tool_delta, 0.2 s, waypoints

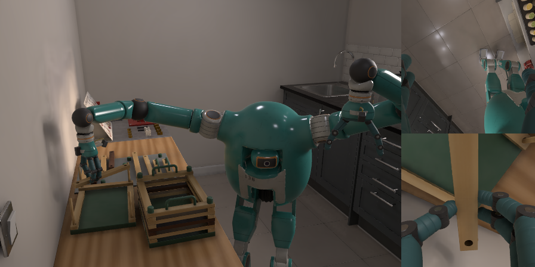R -424 563 1223, 3 100 -1, 73 -3 -68, 19, tips 0 -20 145, 12 17 146, -12 16 146. L 460 383 1013, 0 100 0, -95 0 31, 126, tips 0 75 145, 12 -74 147, -12 -74 147. Base. Camera 1552, -1 31 95, 100 2 0

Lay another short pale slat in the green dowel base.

R485513502500500518485t500529485i500477489m500476489 L500500500 B500500500
